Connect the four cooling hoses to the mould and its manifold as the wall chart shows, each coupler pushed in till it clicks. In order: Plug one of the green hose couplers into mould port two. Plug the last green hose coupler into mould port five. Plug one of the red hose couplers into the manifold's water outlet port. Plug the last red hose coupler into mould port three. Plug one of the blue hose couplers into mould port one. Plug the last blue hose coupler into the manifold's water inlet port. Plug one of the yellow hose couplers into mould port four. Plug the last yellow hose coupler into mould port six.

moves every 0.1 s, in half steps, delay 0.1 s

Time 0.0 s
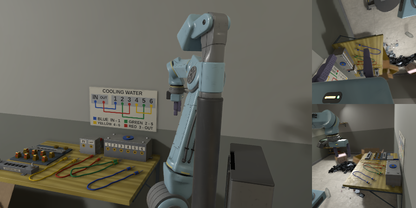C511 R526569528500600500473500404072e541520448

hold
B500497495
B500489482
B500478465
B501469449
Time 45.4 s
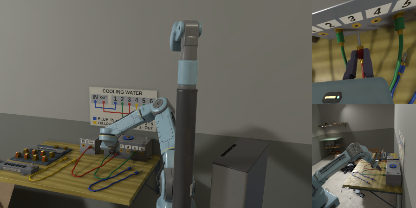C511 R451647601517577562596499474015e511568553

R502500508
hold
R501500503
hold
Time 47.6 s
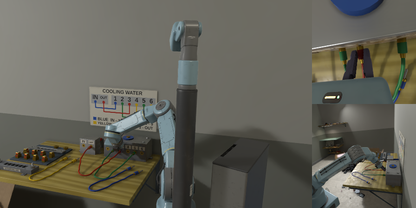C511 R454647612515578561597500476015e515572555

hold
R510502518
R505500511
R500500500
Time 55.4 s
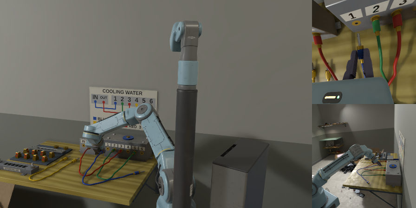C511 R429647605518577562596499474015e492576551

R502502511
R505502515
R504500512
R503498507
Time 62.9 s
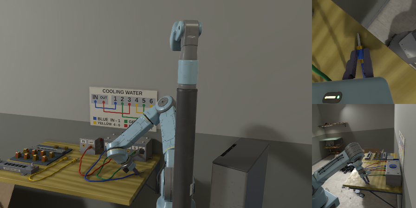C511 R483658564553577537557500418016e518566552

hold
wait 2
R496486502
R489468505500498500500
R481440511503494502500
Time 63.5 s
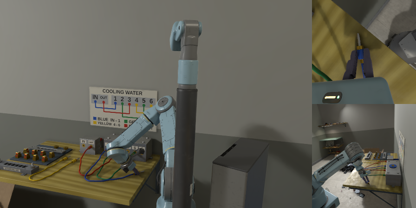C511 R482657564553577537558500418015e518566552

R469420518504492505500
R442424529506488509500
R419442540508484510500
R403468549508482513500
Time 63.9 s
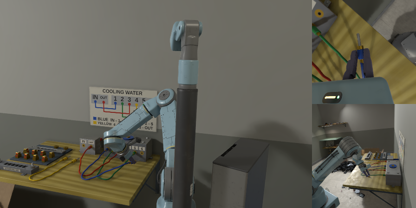C511 R475643568547578542562505422015e517556545

R395486553508480513500e456526512
R393498557510478514500
R392502555511476517500
R393502554511476517500
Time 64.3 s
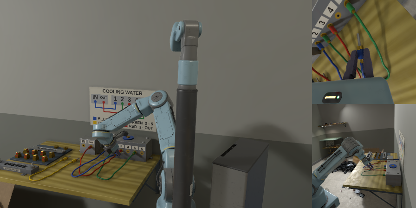C511 R452638580533578553572515432015e507560546

R392504555511476517500
R389504556512476518500
R392502555512474518500
R392502555511476517500
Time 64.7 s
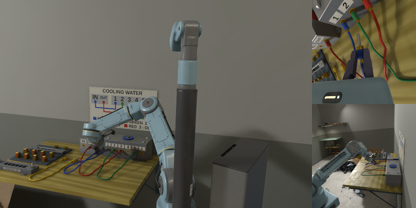C511 R429638592513576563580529448015e497568549

R392504555511478517500e449562512
R389506556512478515500e442568508
R393508557510480514500e437570501
R403518553508484513500
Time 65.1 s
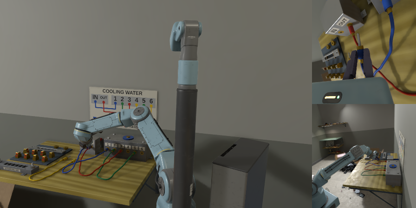C511 R405639604494572569584541465015e485581551

R421532546508486510500
R453542539506490506500
R486544532504494505500
R503530521
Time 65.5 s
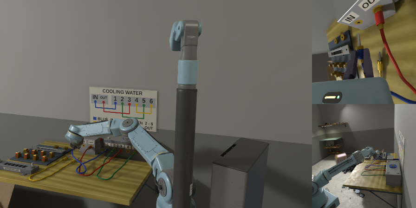C511 R388644614482567572584548476015e473595550

R504512512
R502502511
R504502512
R504502512
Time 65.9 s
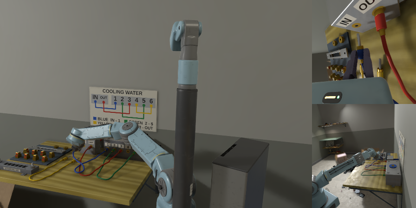C511 R388648617480566572584550478015e473599551

R503500507
R501500503
hold
hold
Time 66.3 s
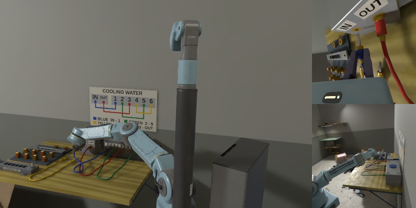C511 R389648619480566572584550477015e473600551

R500500507499498502500
R503498514
R505498515500498500500
R502500511
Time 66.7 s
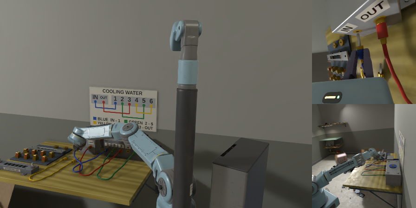C511 R389648621479567571584550478015e473600551

R505500515500500500500
R505500518
R504500512
hold
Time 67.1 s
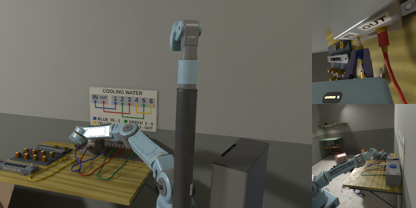C511 R390648624478567571584550479015e473602551

hold
R507500519
R512502532
R515502539
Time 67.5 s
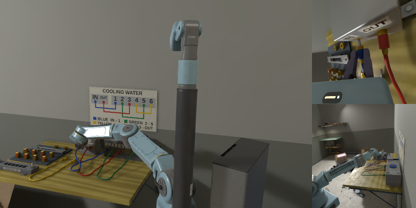C511 R390648625478567571584550479016e473602551

R517502540
R516502534
R515502529
hold
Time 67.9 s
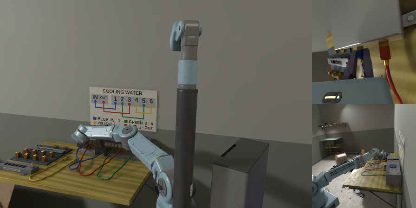C511 R391648628477568570584550479015e472604551

R511502527
R507500514
R501500503
R500498500
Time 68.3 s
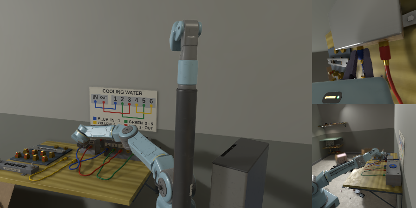C511 R391648628477567570584550479015e473604551

hold
hold
R503498502501502498511
hold
hold
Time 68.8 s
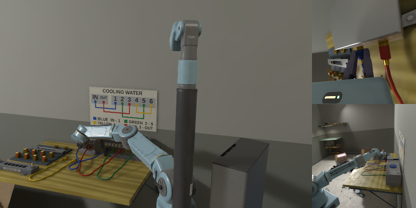C511 R391648629478567571584550479016e472604551

hold
hold
hold
R502488494
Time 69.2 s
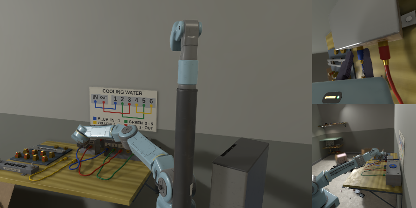C511 R392648629479567571584549478026e472604551

R507476483
R509466468499500494500
R506466451495502485500
R494484426491506470500
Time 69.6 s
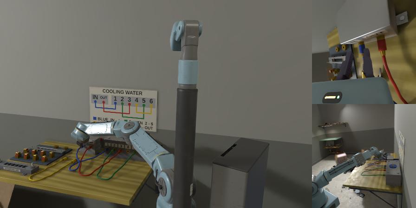C511 R393643624481568571586546478026e475598552

R482502404487506458500
R472514393486508452500
R474518397486508452500
R478514421489506466500e434528452
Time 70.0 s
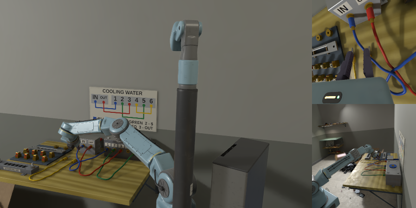C511 R389643604507576565594517470026e463592542

R487508451493504481500e467538481
R492508468496502488500e485548497
R493506474497502491500e487544498
R497506486e491526499
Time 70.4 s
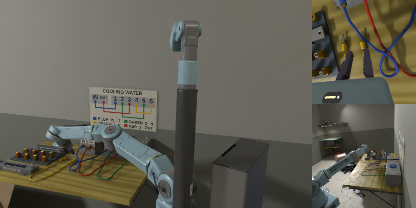C511 R386644593520577561595501467026e454599536

R499502494e496510499
Re497506501
hold
hold
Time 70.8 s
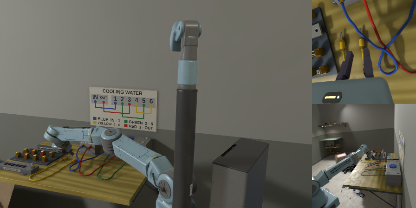C511 R386645591521577560594500467026e453603536

hold
hold
R503512509
R507524519500498500500e504506505
R510538525e504508505
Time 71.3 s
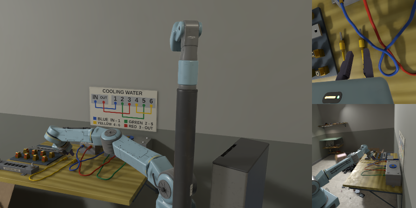C511 R386647593521577561594500467026e453604536

R510542525500498500500e501516506
R507540522e502520504
R507534519e497514501
R504526512
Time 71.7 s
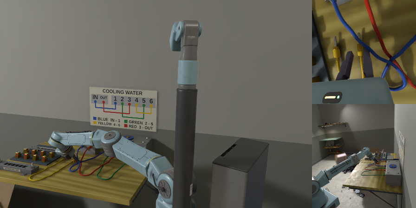C511 R388655598521577561595500468026e453607537

R501518506
R500510500
hold
hold
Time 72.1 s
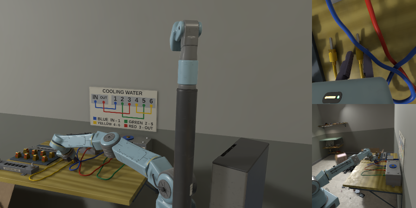C511 R389658599521577561595500468026e453609537

hold
R500500500500500500474
hold
hold
hold
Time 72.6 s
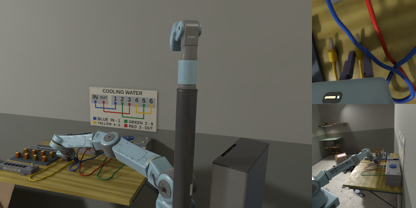C511 R389658599521577561595500468017e453609537

hold
hold
hold
hold
R496500488
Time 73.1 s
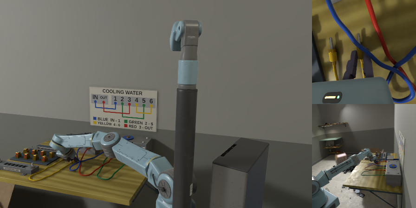C511 R388658599521577561595500468015e453609537

R492498473
R484498458
R483496450e499496497
R483490450e498502499
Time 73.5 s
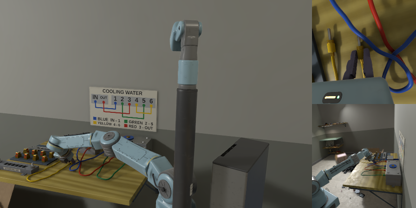C511 R386658592521577561595500468015e453607537

R487480458e497496498
R492460473e498482496
R498440489e502472497
R510430499e513452502
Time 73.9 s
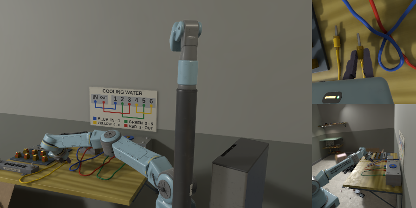C511 R384652584521577561595500468015e453606536

R527434503e531436511
R557450509500498500500e562428534
R584472510e592438553
R604486513
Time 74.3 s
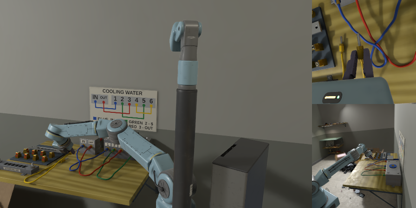C511 R392640585520576561595500469015e460593539

R611494513497498501500
R618498513497496501500
R620500514e620474543
R620500514500498500500e618480535
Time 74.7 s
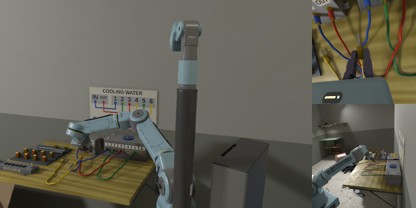C511 R417638588519577561596500471015e484583551

R617500515500498500500e618482525
R620500514497498501500e618484518
R617502515497498501500e618488510
R605512514500498500500e605492504
